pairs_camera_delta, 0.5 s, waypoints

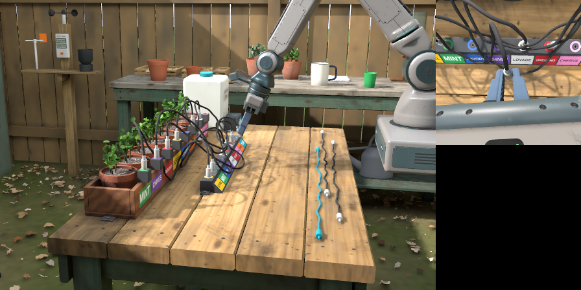R 74 -48 1623, -38 89 27, 8 -26 96, 12. Base. Camera 487, 1 -97 -25

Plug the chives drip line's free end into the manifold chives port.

position x=-42 y=+31 z=-12 rotation rx=+2.5 ry=-0.8 rz=+21.1 grip=-12 | base forward=+0 left=+0 turn_left=+0.0
